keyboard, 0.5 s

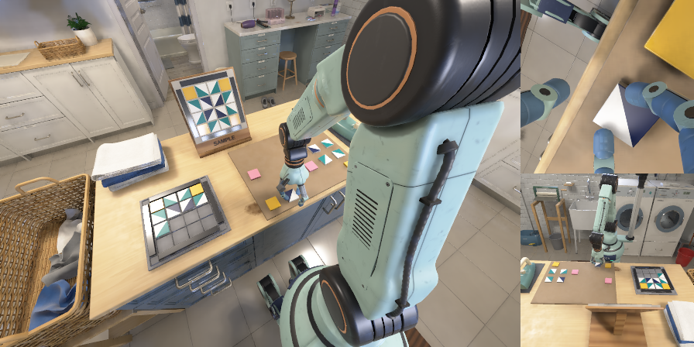R 126 564 327, 12 96 -24, -42 26 87, 47, tips 0 -41 147, 25 11 150, -25 11 149. Base. Camera 601, 0 79 61, 100 0 0

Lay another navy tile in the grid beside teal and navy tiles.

> a80 r31 s20 x15
